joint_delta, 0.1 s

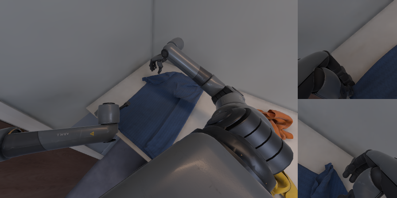R joints 18 59 -5 101 62 -70 2, 607 -398 910, 0 0 -100, 96 29 0, 36, tips 16 21 123, 26 73 125, 6 73 124, -15 73 121. L joints 77 41 -98 127 39 -94 130, 457 7 834, 0 0 -100, -94 -35 0, 0, tips 15 -40 123, 24 -51 125, 6 -51 124, -13 -48 121. Torso joints 601. Base. Head -31 52. Camera 115 -40 1349, 53 -32 -78, -52 -85 0

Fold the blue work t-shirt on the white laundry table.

R463486492524472526512502t500499500i500501500m500501500r500501500 Lt507462479i498523488m500511493r500499500 B500500500
